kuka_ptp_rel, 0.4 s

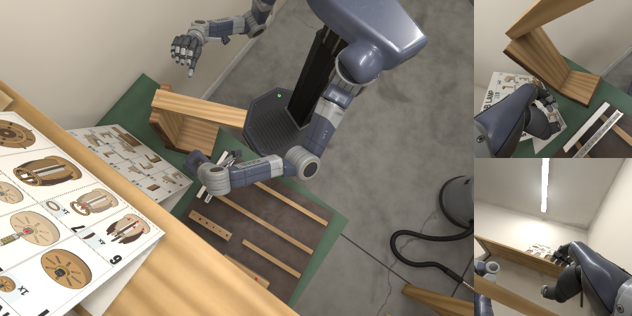R joints 53 16 -53 110 129 -39 -89, 484 -69 1255, 62 78 0, 1 0 100, 52, tips 15 13 125, 21 80 125, 4 80 125, -12 81 122, -27 82 109. L joints 28 66 -43 59 75 -93 -58, 594 172 1051, 0 0 -100, -24 97 0, 23, tips 15 -28 124, 23 -66 125, 6 -66 126, -10 -40 66, -22 -39 59. Torso joints 655. Base. Camera 605 434 2103, -12 -21 -97, -86 50 0

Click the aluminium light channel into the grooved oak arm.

R: PTP_REL {A1 -0.78, A2 0.15, A3 0.20, A4 -0.29, A5 0.57, A6 0.39, A7 -0.79}
L: PTP_REL {A1 0.01, A2 0.07, A3 0.06, A4 -0.50, A5 0.09, A6 0.03, A7 -0.41}
L: GRIP(23.0)
SET_base({forward 0.1, left -57.5, turn_left 9.55})
